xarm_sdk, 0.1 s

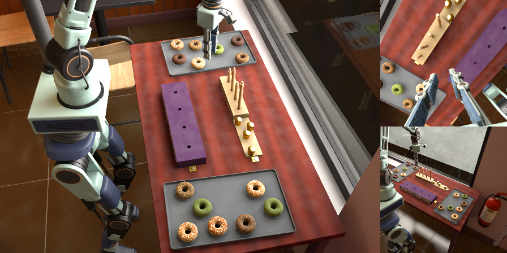R 459 172 240, -1 0 -100, -51 -86 0, 30. Base. Camera 359 -908 1113, 2 64 -76, 100 -4 -1
arm.set_servo_cartesian([459.4, 172.5, 240.2, 179.7, 0.5, -30.5])
arm.set_gripper_position(182)
base.move(0.0, 0.0, 0.0)

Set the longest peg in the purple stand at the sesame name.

arm.set_servo_cartesian([497.3, 140.1, 235.2, 180.0, 0.1, -39.5])
base.move(0.0, -0.2, 0.0)
